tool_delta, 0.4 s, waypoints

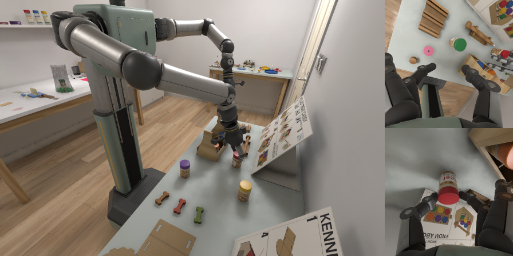R 214 495 604, 33 94 8, -24 1 97, 37, tips 0 -29 144, 23 91 138, 0 26 146, -23 91 138. L 225 397 938, 11 94 -31, -1 -31 -95, 51, tips 0 35 145, 23 -102 129, 0 -34 146, -23 -103 129. Base. Camera 566, 1 51 86, 100 -2 0

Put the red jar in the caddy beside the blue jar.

R490518447498502499485t500510498i500489506m500486496r500489506 L500500500500500500501t500501500i500500500m500500500r500501500 B500500500
